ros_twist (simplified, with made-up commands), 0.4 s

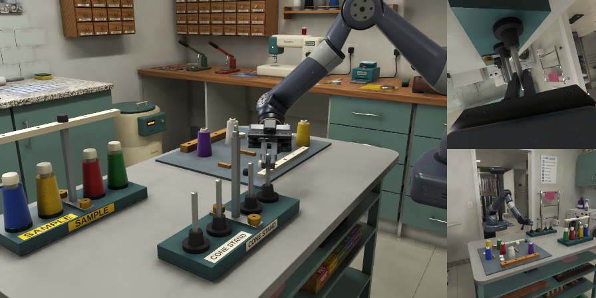R 447 372 931, -42 80 -43, -88 -47 0, 11. Base. Camera -32 1207 1274, 56 -77 -31, -81 -59 -1

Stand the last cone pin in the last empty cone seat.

twist: {linear: {x: 0.001, y: 0.000, z: 0.000}, angular: {x: 0.01, y: 0.00, z: 0.00}}
gripper: {position: 0.022}
cmd_vel: {linear: {x: 0.000, y: 0.000}, angular: {z: 0.000}}
